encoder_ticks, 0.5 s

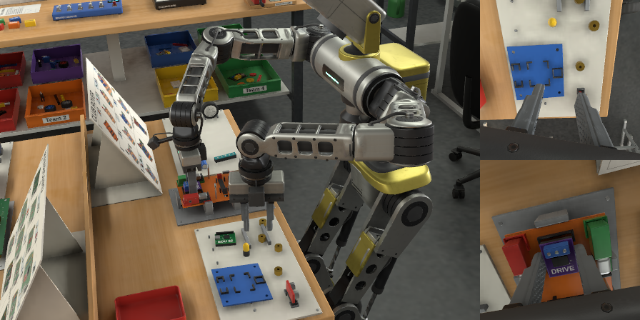R joints 99 9 -110 73 -76 75 65, 501 -21 57, 0 0 -100, -9 -100 0, 35. L joints 123 60 -122 101 -75 85 -74, 436 317 151, 0 0 -100, -94 34 0, 38. Torso joints 401. Base. Camera 769 1293 948, -25 -81 -53, -95 32 -5
3170,2156,792,2876,1186,2900,2787,35,3451,2729,662,3200,1199,3013,1209,38,401,0,0,2048

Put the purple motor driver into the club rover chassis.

3157,2153,786,2870,1178,2888,2785,25,3450,2728,662,3198,1199,3013,1208,38,401,0,0,2048
